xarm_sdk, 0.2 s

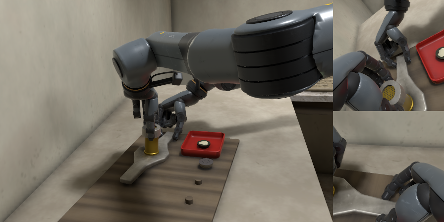R 686 47 824, -9 52 -85, 100 5 -8, 15, tips 17 22 124, 25 62 123, 6 45 63, -14 43 56. L 663 162 887, 0 0 -100, -50 87 0, 37, tips 20 -18 124, 26 -73 125, 6 -70 124, -14 -43 56. Base. Camera 193 833 1230, 50 -80 -34, -85 -52 -4
right.set_servo_cartesian([686.3, 46.5, 824.5, -174.7, -31.7, 90.0])
right.set_gripper_position(134)
right.move_thumb(16.9, 21.9, 124.1)
right.move_index(24.9, 62.1, 123.5)
right.move_middle(5.6, 44.9, 62.9)
right.move_ring(-13.6, 43.2, 56.0)
left.set_servo_cartesian([663.0, 162.4, 887.5, 179.9, 0.0, -150.1])
left.set_gripper_position(324)
left.move_thumb(20.5, -18.5, 123.6)
left.move_index(25.9, -73.0, 124.6)
left.move_middle(5.6, -70.1, 123.8)
left.move_ring(-13.6, -43.1, 56.5)
base.move(0.0, 0.0, 0.0)

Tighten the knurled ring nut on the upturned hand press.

right.set_servo_cartesian([686.5, 48.0, 822.3, -174.8, -31.7, 90.3])
right.set_gripper_position(10)
right.move_thumb(16.9, 26.4, 123.1)
right.move_index(24.4, 58.6, 122.0)
right.move_middle(5.6, 45.0, 62.8)
right.move_ring(-13.5, 43.3, 55.9)
left.set_servo_cartesian([662.3, 161.4, 886.3, 179.7, 0.0, -148.6])
left.set_gripper_position(202)
left.move_thumb(19.0, -24.4, 122.6)
left.move_index(25.9, -70.0, 124.1)
left.move_middle(5.6, -68.1, 123.3)
left.move_ring(-13.5, -43.2, 56.5)
